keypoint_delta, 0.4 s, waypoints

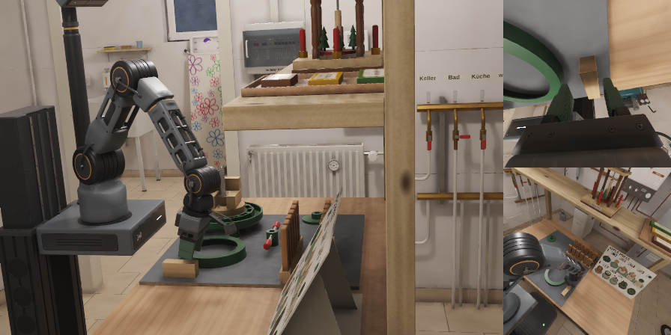R -192 575 1600, -25 97 7, -25 1 -97, 50. Base. Camera 657, -1 22 97, 100 6 0

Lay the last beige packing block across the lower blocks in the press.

R504541495498500498498499498 B500500500
